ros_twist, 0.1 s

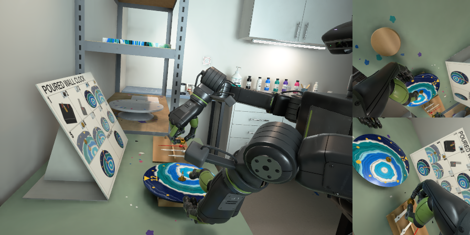R 486 -111 923, -1 -24 -97, 87 48 -13, 7, tips 17 31 107, 18 61 108, 6 45 63, -10 42 56, -22 42 51. L 495 169 926, 24 -94 -25, -10 -28 95, 35, tips 15 -23 124, 21 -72 125, 4 -74 126, -12 -76 122, -27 -80 110. Base. Camera 589 604 1181, -11 -97 -24, -99 9 9

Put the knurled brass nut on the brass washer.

right_twist: {linear: {x: 0.019, y: 0.225, z: -0.002}, angular: {x: 0.36, y: 0.07, z: 0.61}}
right_gripper: {position: 0.000}
right_thumb: {thumb_x: 0.000, thumb_y: 0.000, thumb_z: 0.000}
right_index: {index_x: 0.000, index_y: 0.000, index_z: 0.000}
right_middle: {middle_x: 0.000, middle_y: 0.000, middle_z: 0.000}
right_ring: {ring_x: 0.000, ring_y: 0.000, ring_z: 0.000}
right_little: {little_x: 0.000, little_y: 0.000, little_z: 0.000}
left_twist: {linear: {x: 0.000, y: 0.000, z: 0.000}, angular: {x: 0.00, y: 0.00, z: 0.00}}
left_gripper: {position: 0.035}
left_thumb: {thumb_x: 0.000, thumb_y: 0.000, thumb_z: 0.000}
left_index: {index_x: 0.000, index_y: 0.000, index_z: 0.000}
left_middle: {middle_x: 0.000, middle_y: 0.000, middle_z: 0.000}
left_ring: {ring_x: 0.000, ring_y: 0.000, ring_z: 0.000}
left_little: {little_x: 0.000, little_y: 0.000, little_z: 0.000}
cmd_vel: {linear: {x: 0.000, y: 0.000}, angular: {z: 0.00}}
